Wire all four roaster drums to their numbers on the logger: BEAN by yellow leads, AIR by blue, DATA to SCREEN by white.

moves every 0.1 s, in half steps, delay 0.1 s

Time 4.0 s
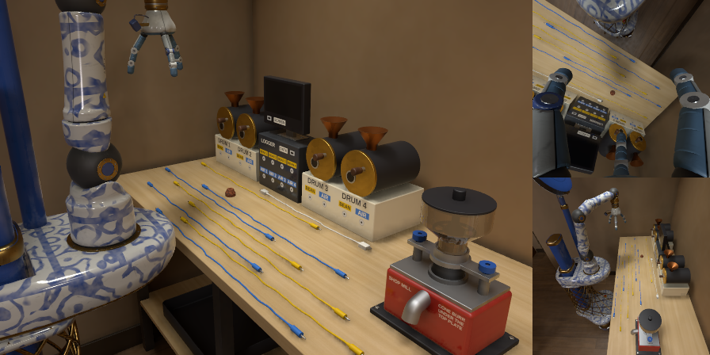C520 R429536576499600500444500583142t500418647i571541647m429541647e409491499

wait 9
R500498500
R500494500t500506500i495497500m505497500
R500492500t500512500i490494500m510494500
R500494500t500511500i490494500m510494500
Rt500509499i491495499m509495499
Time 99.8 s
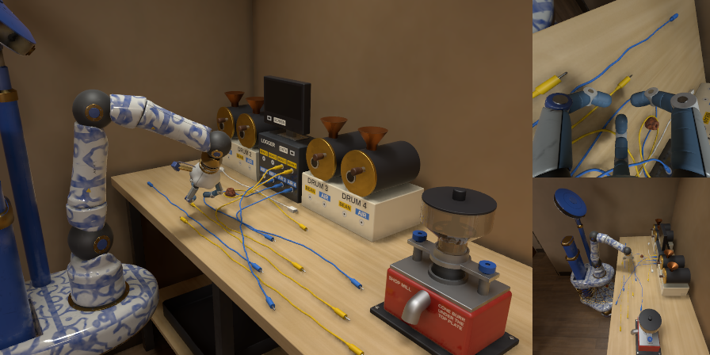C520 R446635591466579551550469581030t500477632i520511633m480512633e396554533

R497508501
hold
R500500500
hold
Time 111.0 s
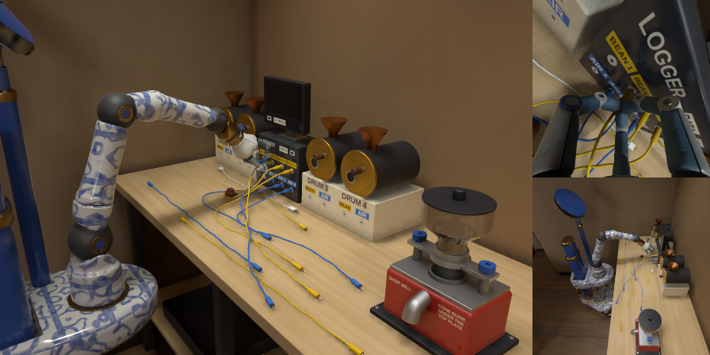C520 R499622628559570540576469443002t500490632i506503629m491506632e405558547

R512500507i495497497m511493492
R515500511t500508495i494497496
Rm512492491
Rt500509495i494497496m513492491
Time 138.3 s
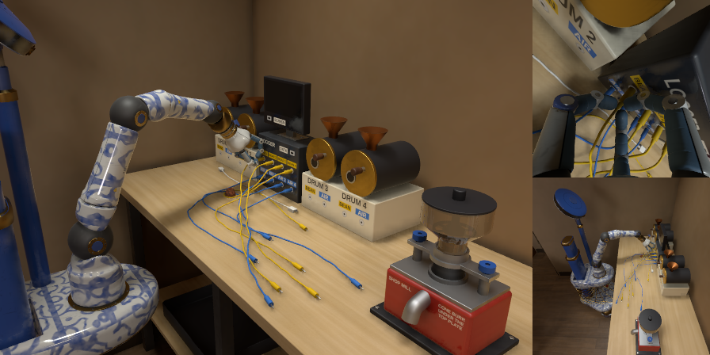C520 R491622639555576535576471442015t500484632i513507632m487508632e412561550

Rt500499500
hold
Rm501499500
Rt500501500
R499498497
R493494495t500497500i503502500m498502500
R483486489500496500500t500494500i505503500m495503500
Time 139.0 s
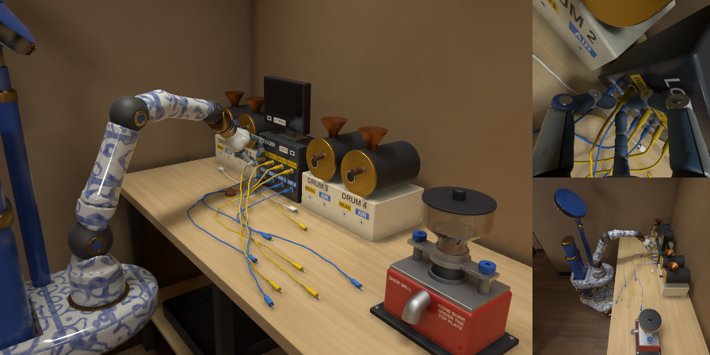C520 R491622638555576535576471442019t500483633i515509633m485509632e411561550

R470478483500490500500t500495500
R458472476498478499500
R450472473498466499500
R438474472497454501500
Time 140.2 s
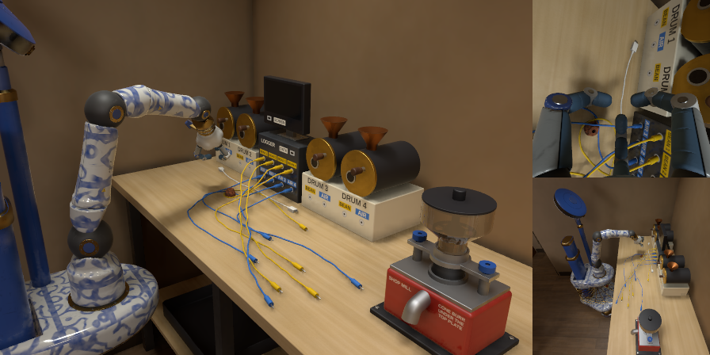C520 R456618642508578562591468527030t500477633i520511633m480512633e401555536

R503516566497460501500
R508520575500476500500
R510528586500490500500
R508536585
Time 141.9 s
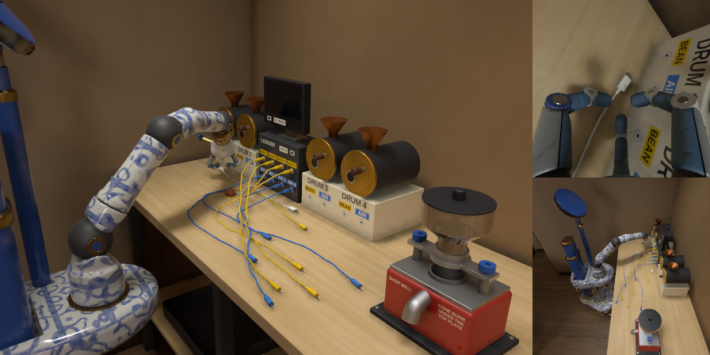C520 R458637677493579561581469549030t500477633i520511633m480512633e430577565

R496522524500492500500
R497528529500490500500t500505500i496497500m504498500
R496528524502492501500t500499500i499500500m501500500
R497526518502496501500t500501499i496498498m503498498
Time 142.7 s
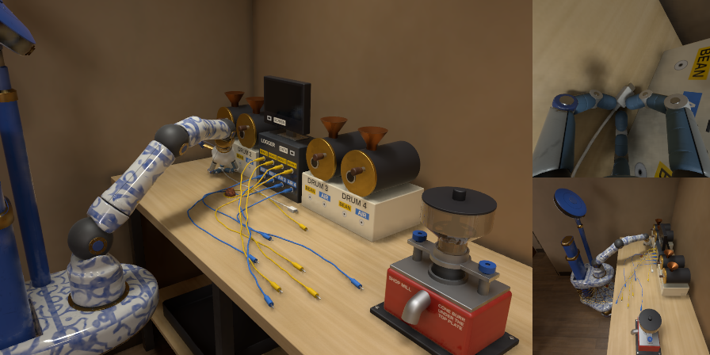C520 R457646684488579560578470555014t500485632i513507632m487508632e433585571

R502506501t500504500i496498500m504498500
R502506501t500504500i495497500m504497500
R502506501t500502500i498499500m501498500
Rt500503498i496497497m504497497
R502508501t500504498i494496496m505496496
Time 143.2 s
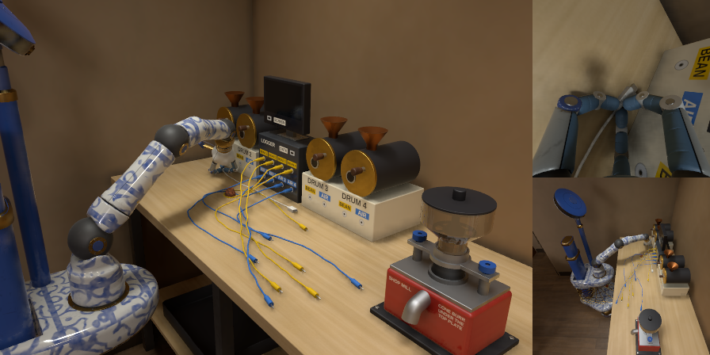C520 R457646684488579561578469555008t500488633i510506633m490507634e433585571

Rt500504498
Rm506496496
R502504501t500505497i494497497m506496495
R500490500i494497497m507495495
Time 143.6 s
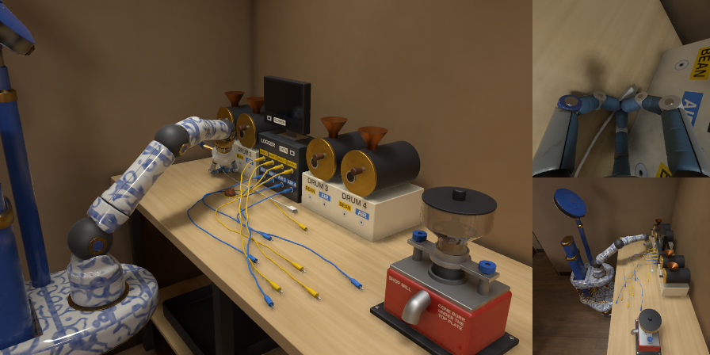C520 R457646684488579561578469555006t500488633i508504631m490507633e433585571

R497472501t500506496m508495494
R491452501504504500500i496498498
R482442501508510501500
R465434505512514503500
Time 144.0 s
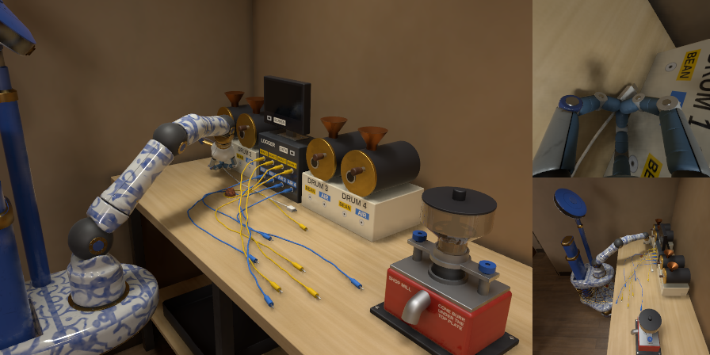C520 R456641684489578561578469554001t500490632i505503630m492506632e431583571

R449428509516514502500
R440418514519516501500
R437408522519520501500
R437400526520522499500
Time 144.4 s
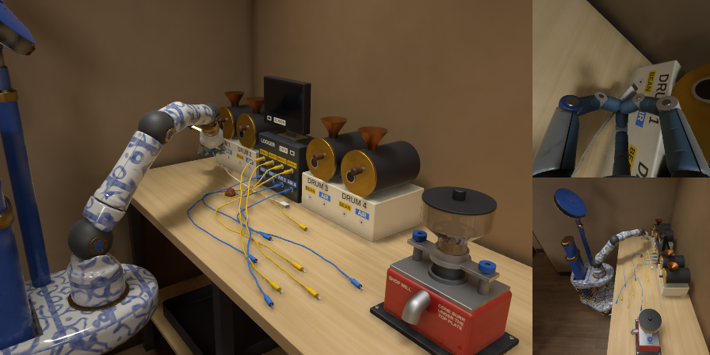C520 R446624686495570571584465541001t500490632i505503630m492506632e423573565

R440394530522522500500
R444388531522522498500
R448388533522522498500
R449386531523522496500t500506496i495497497m508495494
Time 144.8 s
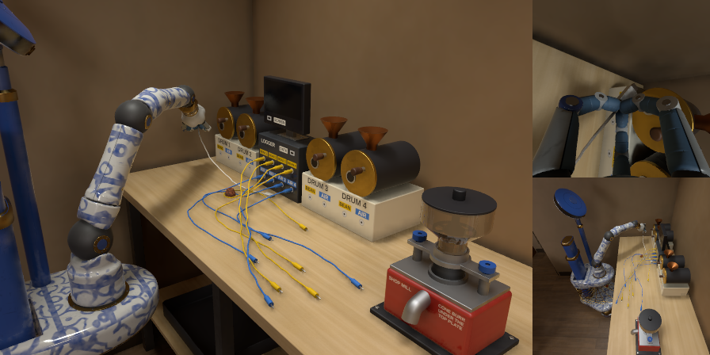C520 R434601693508559580589460521001t500490632i505503630m492506632e408566564

R451386530521524496500i494497496m508494493
R453386526522524494500t500507496i493496496m509494493
R453386520522524494500i493496495
R450392495518524494500t500507495
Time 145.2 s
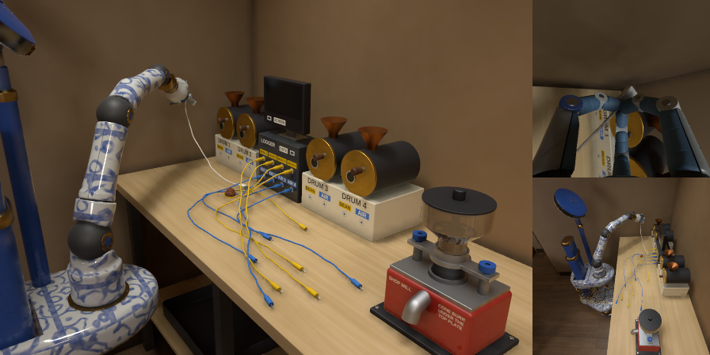C520 R425579699522547585590456502001t500490632i505503630m492506632e395564567

R449414472510522496500i493496495m510493492
R452478454499522502500
R458548450489524506500
R478596463481524510500
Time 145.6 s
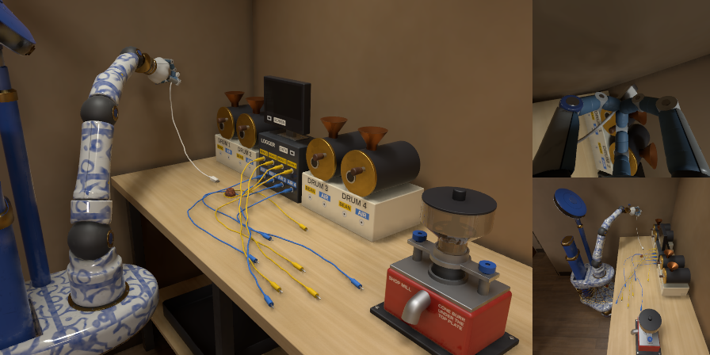C520 R414559697537538585587454482001t500490632i505503630m492506633e385563566

R500620478480524511500
R513628490480524511500
R516626493481522514500
R520626499481522514500
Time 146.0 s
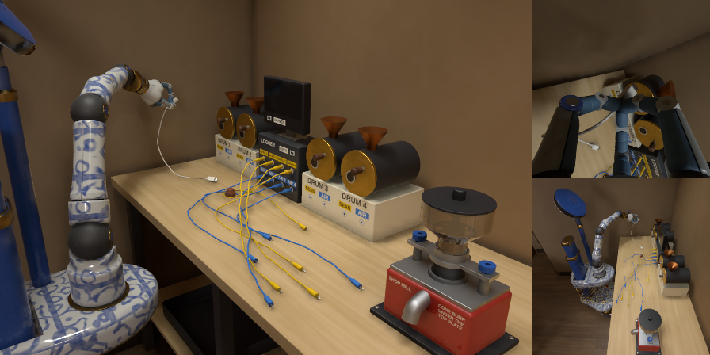C520 R411584689549552570586458471001t500490632i505503630m492506633e381562564

R523626501481522514500t500506496i494497497m509494494
R526620506483522515500i495497497m508495494
R530612512485522515500m507495494e513540557
R536602519488520514500t500506496
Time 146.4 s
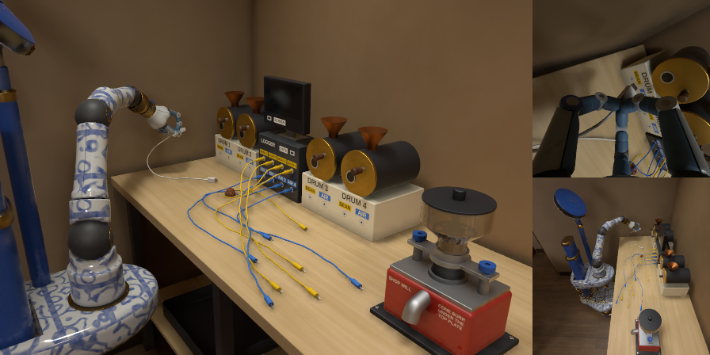C520 R416612689553566554585462462001t500490633i505503631m492506633e380568573

R538588524490516513500
R532576522491514511500
R525570517492512510500
R517558511494510508500
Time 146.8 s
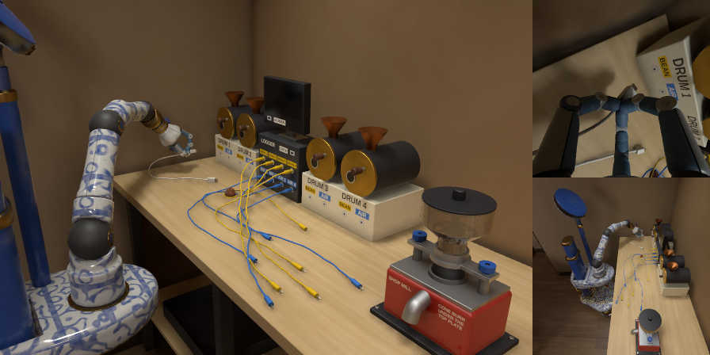C520 R424632693552575540582467454001t500490633i505503631m492506633e384578586

R508548507495508507500
R505536504
R502528501
R500512500
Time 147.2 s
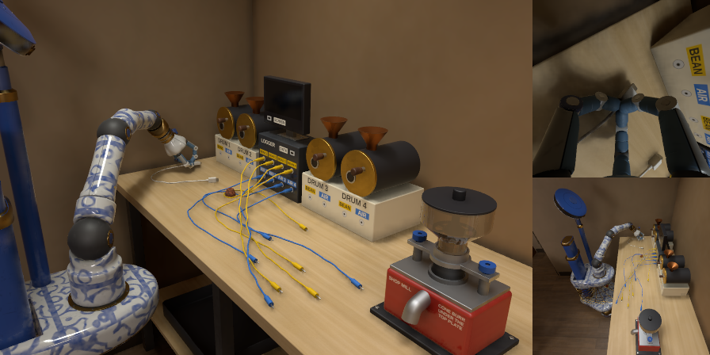C520 R426644695551579534581469450001t500490633i505503631m492506633e386585592

hold
hold
hold
hold
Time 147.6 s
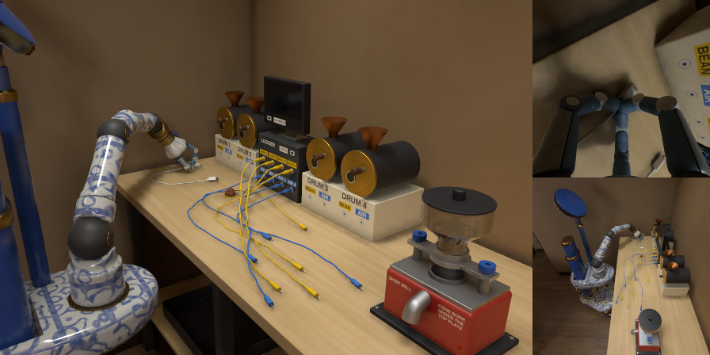C520 R426645695551579534581469450001t500490633i505503631m492506633e386585592

hold
Rm507495494
Rt500503497i499499498m504497496
Rt500498499i505503501m498500498
Rt500494500i509505502m494502500
Rt500493500i509505502m494503500
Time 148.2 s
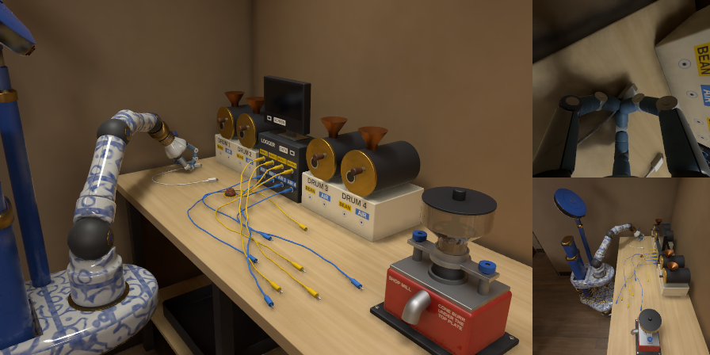C520 R426645695551579534581469450002t500490632i506503630m492506632e386585592

hold
Rt500498500
hold
hold
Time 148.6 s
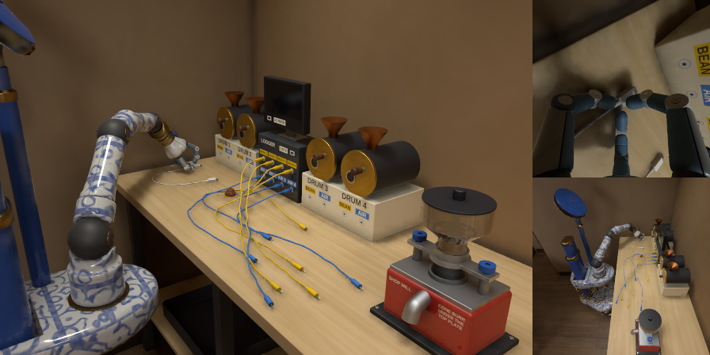C520 R426645695551579534581469450017t500483632i514508632m486508632e386585592

hold
R500496500
R500488500
R499478497t500497500i503502500m497501500
R492470488t500494500i506504500m494503500
R485462479
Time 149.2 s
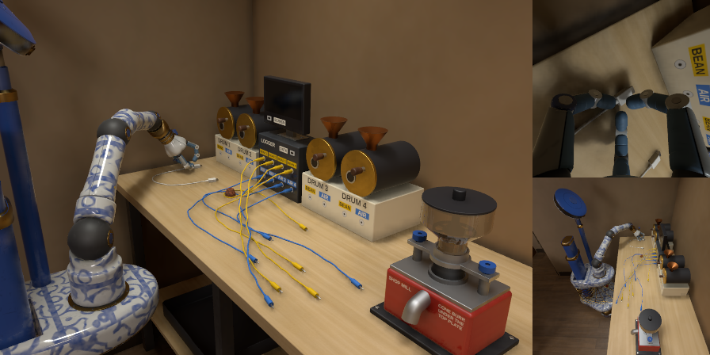C520 R426643694551579534581469450019t500482632i515508632m485509632e386585592

R485458462
R493454443
R505458424500504500500
R517464410500508500500
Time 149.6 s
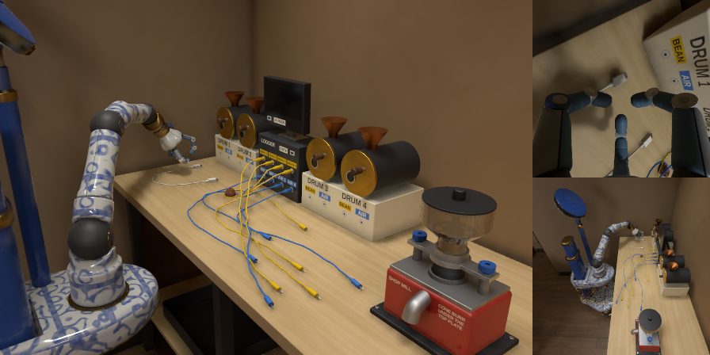C520 R424636688551579535581469450030t500477632i520512632m480511632e384576584

R531472403499512502500
R540482402497516501500
R543498410497516501500
R542510424498514499500
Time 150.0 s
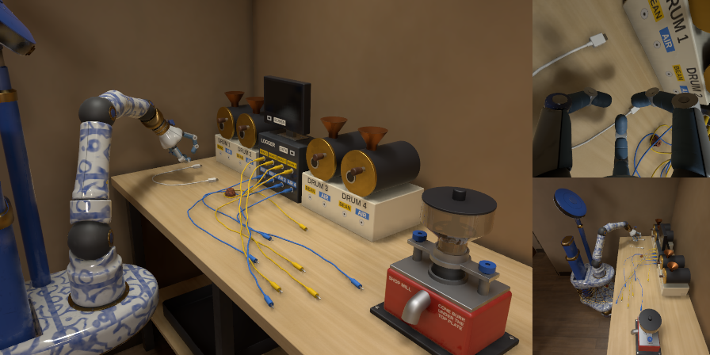C520 R428628669553579532578470445031t500477632i520512632m480511632e384564567

R538524444498512499500
R533534462497512501500
R525534482
R518530494
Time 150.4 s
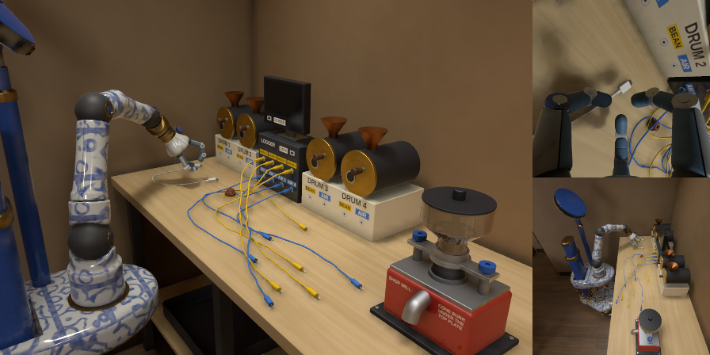C520 R438633653556579526572469437031t500477632i520512632m480511632e386560560

R509520499
hold
R500502500
hold
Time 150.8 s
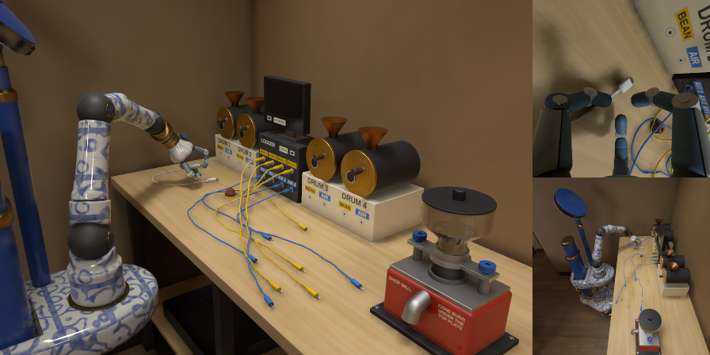C520 R440637652556579525571469437031t500477632i520512632m480511632e386561561

hold
hold
R510510506500504500500t500505500i496498500m504498500
R521522511500508500500
R525528512500508500500t500505500i496498500m504498500
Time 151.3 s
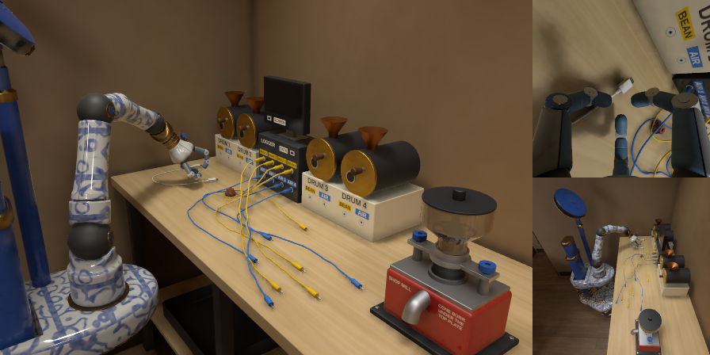C520 R441638652556579524570469436029t500478632i520512632m480511632e386561563

R524528510503508499500t500503500i496498500m504498500
R517526507t500499500i500499500m501500500
R509522504500502500500t500501499i497498498m503498498
R504514502t500501500i499499500m502499500
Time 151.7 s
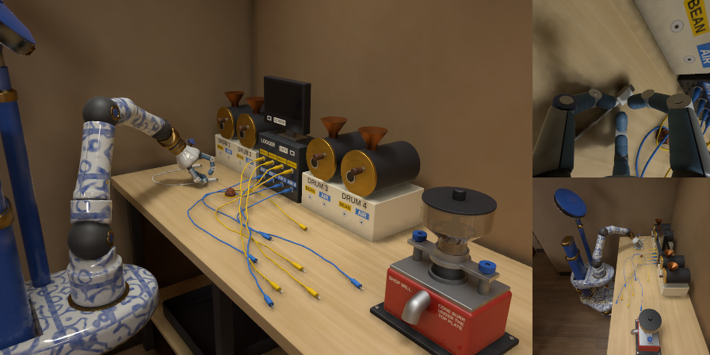C520 R446644655558579521567469432019t500483632i515509632m485509632e387565568

R502508501t500504501i496498501m504498501
Rt500504501m503498501
R501506498t500504500i496498500m504497500
Rt500504500i495497500m504497500
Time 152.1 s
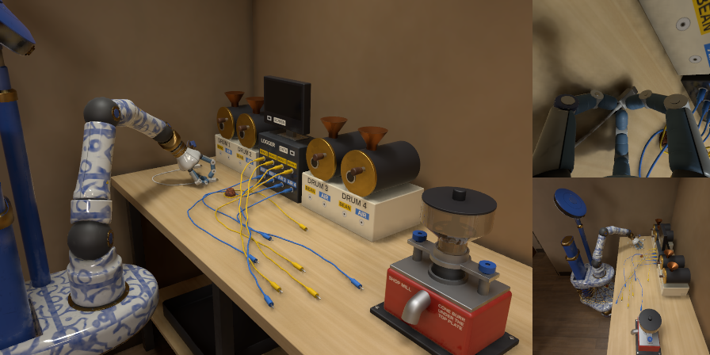C520 R446646655558579521567470432013t500486633i513507633m488508633e387565570

R502506501t500504500m504497500
Rt500504500i496498500m504497500
Rt500500499i499499500m500499500
Rt500503498i495497497m504497497
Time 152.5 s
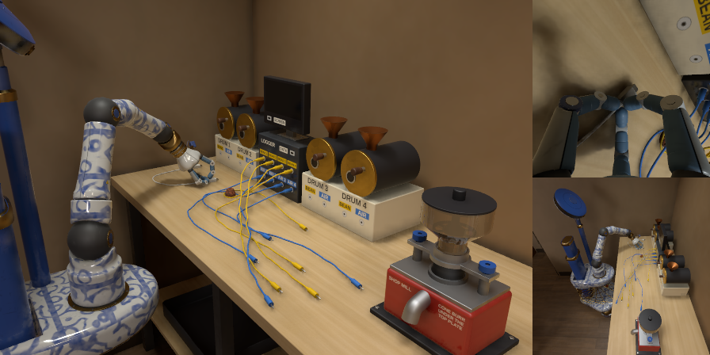C520 R446646655558579521567470432006t500489633i510506633m491506633e387565570

Rt500503497i494496496m505497496
R502502501
R503490499t500504497m506497496
R503472499t500505497m506496495
R502454494t500505497i496498497m507495495
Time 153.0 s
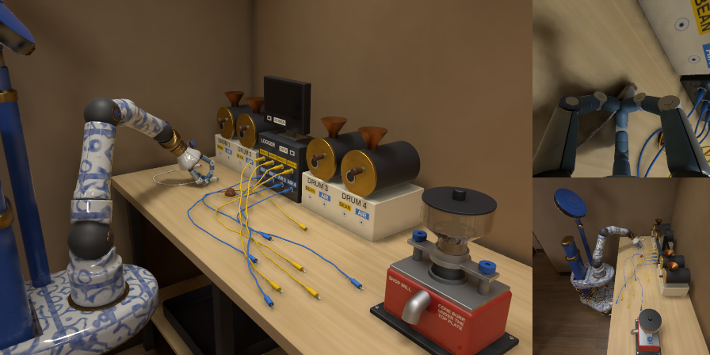C520 R447645655558579521566469432002t500490632i506503630m492506633e387565569

R504444491t500506497i495498497m507495494
R507434483i495497497m508494494
R513426473t500507496i494497496m509493493
R523422455
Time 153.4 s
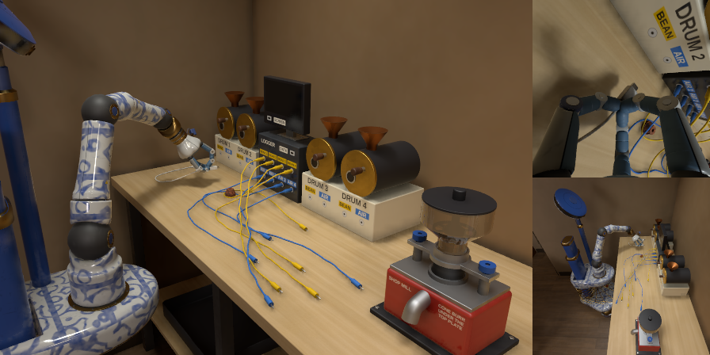C520 R448632652558579521567469432001t500490632i506503630m492506633e388562564

R532426437t500508495i492496495m511492491
R540438417500498500500
R548454403500498500500
R553468396503496499500t500509494i491495494m512491490
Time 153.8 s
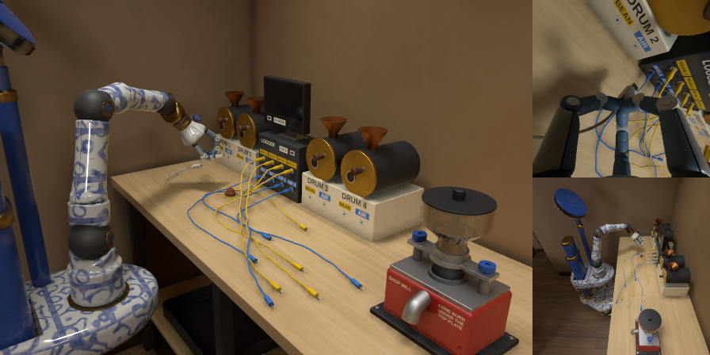C520 R455617637557579522568470433001t500490633i505503630m493506633e389557550

R556478395503494499500
R560480395504494500500i492496494
R565482399504494500500
R572482404503492499500
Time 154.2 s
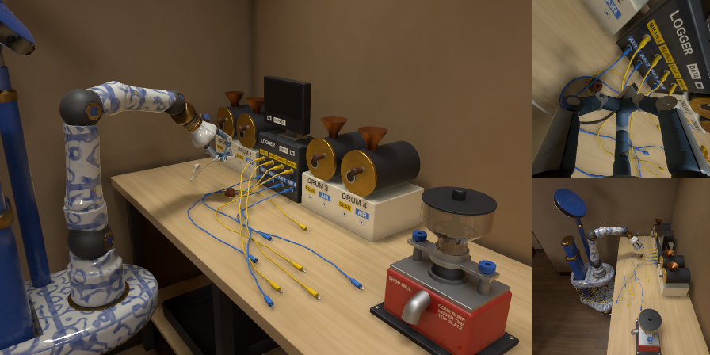C520 R468612614557577528570472435001t500490633i505502631m493506634e389553531

R579484413503492499500
R584486433504494500500
R587486451504494500500
R583488476503494499500
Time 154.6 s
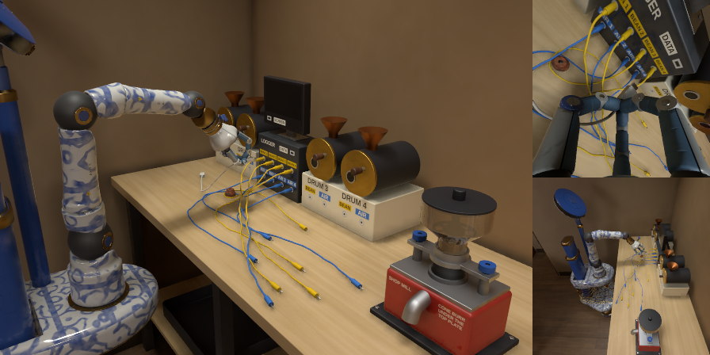C520 R486608597555576533574474438001t500490633i505502631m493506634e389553523

R576492494501496498500
R567496510501496498500t500510493i491495493
R555498518503496499500i490495492m514490488
R540498519t500512491i488494490m515490486
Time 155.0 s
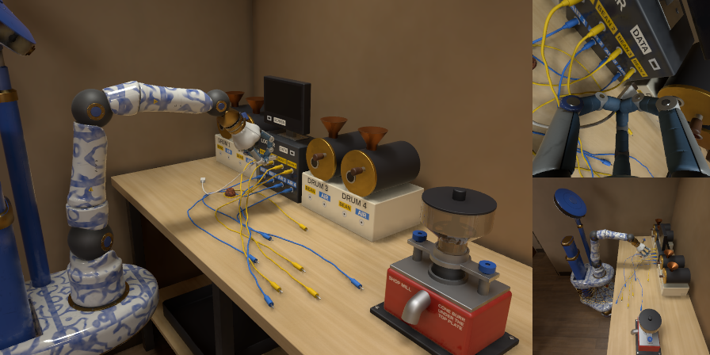C520 R501607597554576536576474440001t500490633i505502631m493506634e394554535

R526498515t500511492i489494491m514490487
R516500509501500498500t500509494i492496494m512491490
R507500505
R501498503
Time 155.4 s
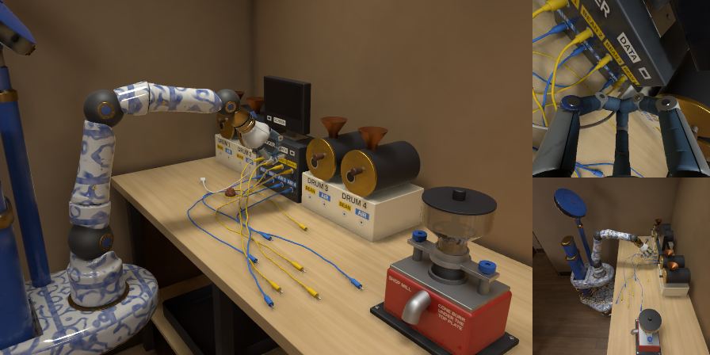C520 R507607599555575537576474440000t500490633i505502631m493506634e398556542

hold
hold
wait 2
R507496505502500501500
R513492512506500500500
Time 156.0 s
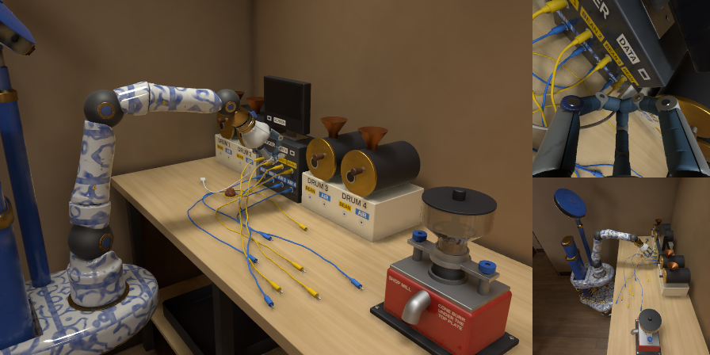C520 R507607600555575537576474440000t500491633i505502631m493506634e398556542

R514490514506500500500
R512492513506498500500
R513498510
R514504503
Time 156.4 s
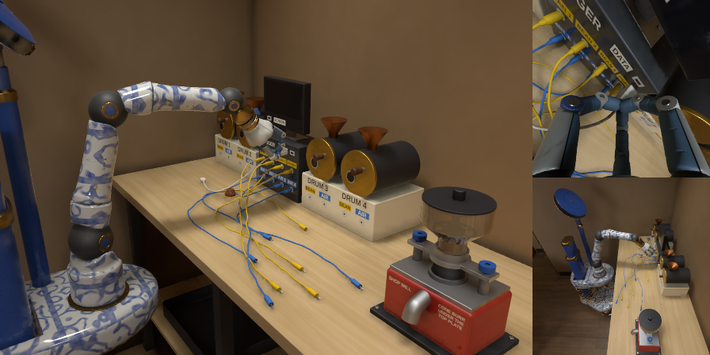C520 R510605603554574540576477439000t500490633i505502631m493506634e401557545

R510506502
R508506501
R508506501
R508506501
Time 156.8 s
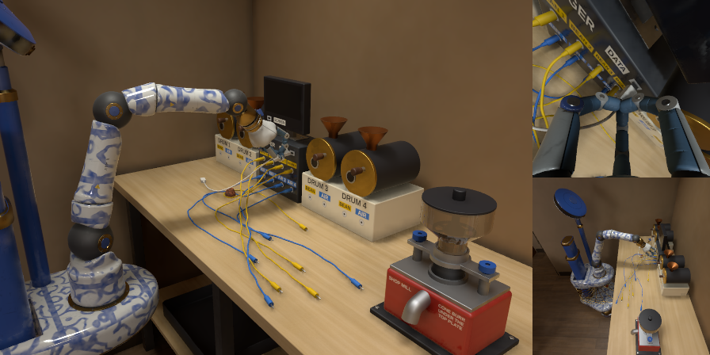C520 R512606603554573541576478439000t500490633i505502631m493506634e403558546

R506502502t500510493i491495493m513491489
R504498506t500511492i489494491m514490487
Rt500512491i488494490m515489486
Rt500513491i487493490m516489485
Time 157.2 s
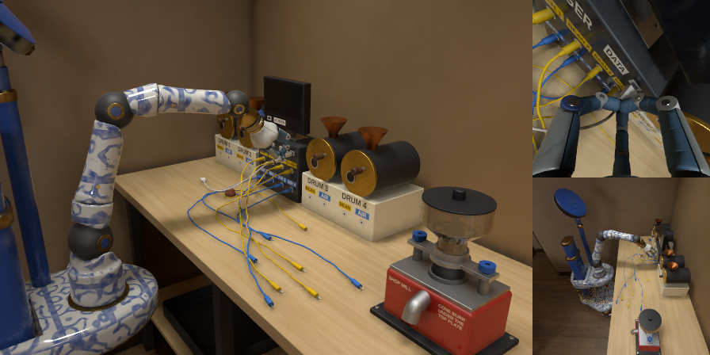C520 R513607603554574541576478440000t500490633i505502631m493506634e403558547

hold
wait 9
R506500502t500514489i486492488m518488483
R507500505i485492487m519488482
R508500506t500515488
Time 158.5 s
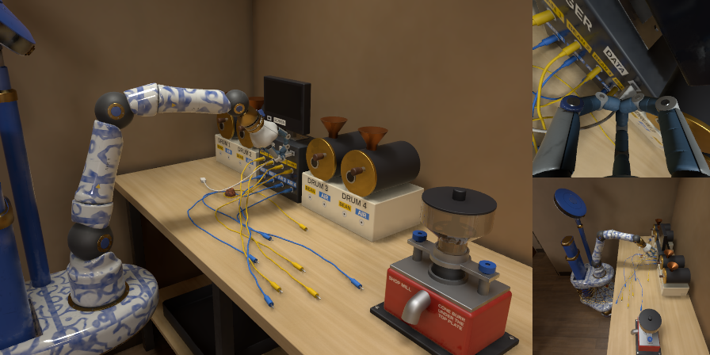C520 R513606604554574541576478440000t500490633i505502631m492505634e403558547

R511500509
R513500510
R516502509
R517502511
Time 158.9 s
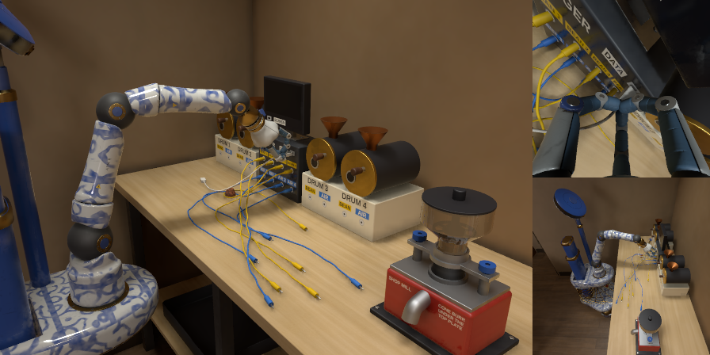C520 R513606604554574541576478440000t500490633i505502630m492505634e404558548

R517502511t500515489
R513500510
hold
R514502508
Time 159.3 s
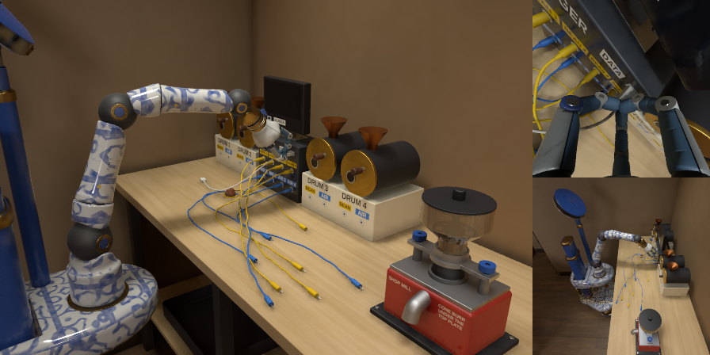C520 R514606605554574541577478440000t500490633i504502630m492505634e405559549

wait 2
R505502504
R498502499i486493488m519489483
R498502499t500510492i491496492m513492487
Rt500500497i502501499m502498495
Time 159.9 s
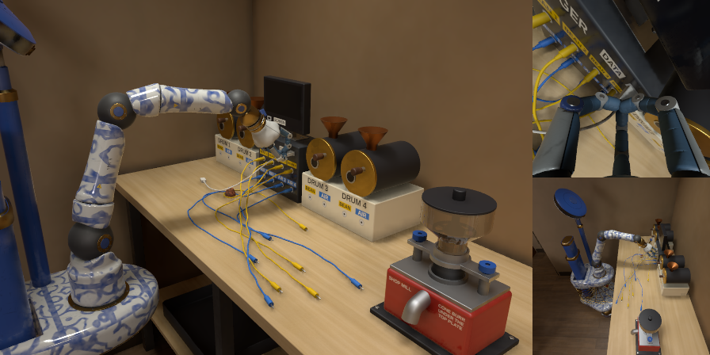C520 R514606605554573541576478440000t500490633i505502631m492505634e404558548

R501500498t500493499i510506502m494502498
Rt500492500i511507503m492503499
Rt500492501i508505503m491504501
Rt500497500m496502501
